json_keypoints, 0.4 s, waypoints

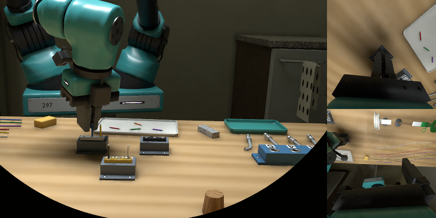R 643 -309 1145, 0 0 -100, 0 -100 0, 94. L 677 -66 874, -24 -9 -97, -38 93 1, 6. Camera 1346 -107 1067, -93 27 -24, 27 96 3
{"right": {"points": [643.2, -309.0, 1264.9, 643.1, -251.9, 1144.9, 643.1, -365.9, 1144.9]}, "left": {"points": [706.0, -55.6, 990.4, 672.4, -54.0, 874.5, 682.1, -77.7, 874.2]}}

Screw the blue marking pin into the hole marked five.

{"left": {"points": [700.9, -45.0, 989.8, 674.4, -65.2, 873.7, 699.1, -77.9, 873.6]}}
